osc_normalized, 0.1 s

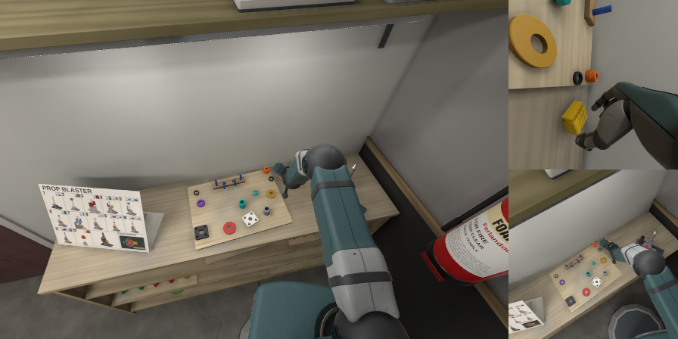R 726 158 45, 56 -37 -74, 55 84 0, 36, tips 15 12 124, 15 82 126, 6 44 74. Base. Head 11 51. Camera 14 187 927, 61 12 -78, 19 -98 0

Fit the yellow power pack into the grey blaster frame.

[0.000, 0.000, -0.050, -0.005, 0.000, -0.004, 0.24, 0.000, 0.000, 0.000, 0.000, 0.000, 0.000, 0.000, 0.000, 0.000, 0.000, 0.000, 0.000, 0.000, 0.000]
